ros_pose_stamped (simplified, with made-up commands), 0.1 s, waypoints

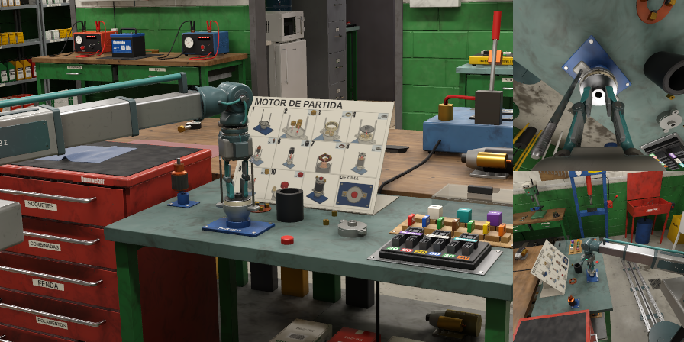R 405 669 973, 0 0 -100, 64 77 0, 21. Base. Camera 1421 -1046 1480, -48 85 -22, 88 48 -3
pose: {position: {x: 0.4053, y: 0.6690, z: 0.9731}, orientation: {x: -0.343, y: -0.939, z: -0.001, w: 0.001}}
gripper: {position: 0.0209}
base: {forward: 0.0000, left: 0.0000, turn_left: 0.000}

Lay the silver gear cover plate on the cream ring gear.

pose: {position: {x: 0.4053, y: 0.6690, z: 0.9722}, orientation: {x: -0.343, y: -0.939, z: -0.001, w: 0.001}}
gripper: {position: 0.0301}
base: {forward: 0.0004, left: 0.0000, turn_left: 0.000}
